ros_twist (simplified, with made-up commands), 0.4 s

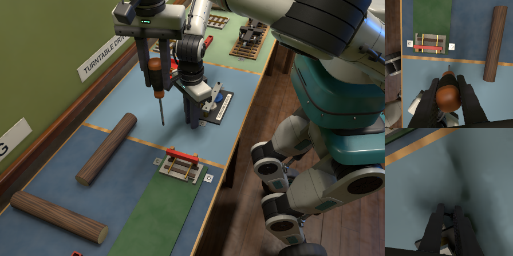R 446 18 813, 0 0 -100, 54 -84 0, 17. L 520 119 1055, 0 0 -100, 98 -18 0, 29. Base. Camera 450 640 1455, -1 -68 -73, -100 3 -2

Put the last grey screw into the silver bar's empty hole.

right_twist: {linear: {x: -0.002, y: 0.002, z: 0.031}, angular: {x: 0.00, y: 0.00, z: 0.00}}
right_gripper: {position: 0.011}
left_twist: {linear: {x: 0.000, y: 0.000, z: 0.000}, angular: {x: 0.00, y: 0.00, z: 0.00}}
left_gripper: {position: 0.000}
cmd_vel: {linear: {x: 0.000, y: 0.000}, angular: {z: 0.000}}
